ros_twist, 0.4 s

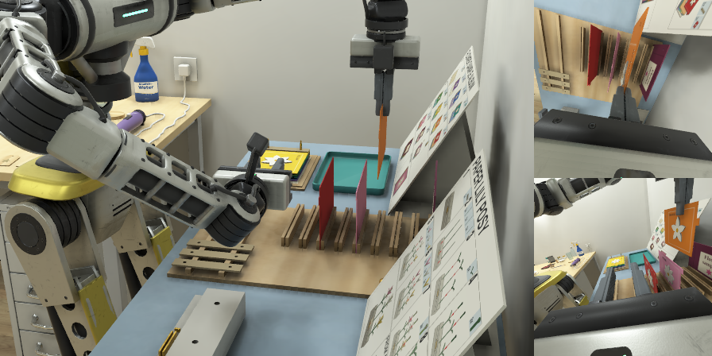R 391 -63 184, -20 98 0, 98 20 0, 28. L 527 113 248, 0 0 -100, 98 20 0, 0. Base. Camera 853 -1041 585, -40 84 -36, 91 42 -1

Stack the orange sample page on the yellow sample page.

right_twist: {linear: {x: -0.006, y: 0.030, z: 0.000}, angular: {x: 0.00, y: 0.00, z: 0.00}}
right_gripper: {position: 0.028}
left_twist: {linear: {x: -0.222, y: 0.054, z: 0.005}, angular: {x: 0.00, y: 0.00, z: 0.00}}
left_gripper: {position: 0.000}
cmd_vel: {linear: {x: 0.000, y: 0.000}, angular: {z: 0.000}}
